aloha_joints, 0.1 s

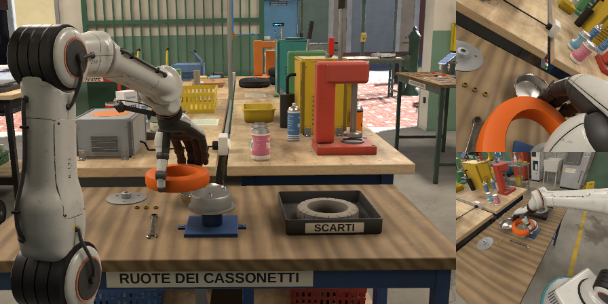R joints -17 -1 109 -6 41 -16, 591 201 141, -1 2 -100, 94 34 0, 136, tips 21 -22 171, 31 160 169, 6 160 173, -17 156 170, -40 152 143. Torso joints 384. Base. Camera -445 -710 523, 80 56 -22, 57 -82 -2
[-0.303, -0.025, 1.901, -0.109, 0.724, -0.275, 1.00, 0.021, -0.022, 0.171, 0.031, 0.160, 0.169, 0.006, 0.160, 0.173, -0.017, 0.156, 0.170, -0.040, 0.152, 0.143, 0.384, 0.000, 0.000, 0.000]

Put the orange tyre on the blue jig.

[-0.219, 0.005, 1.867, -0.148, 0.724, -0.245, 1.00, 0.017, 0.004, 0.175, 0.028, 0.140, 0.175, 0.007, 0.144, 0.175, -0.016, 0.149, 0.172, -0.040, 0.152, 0.142, 0.384, 0.000, 0.000, 0.000]
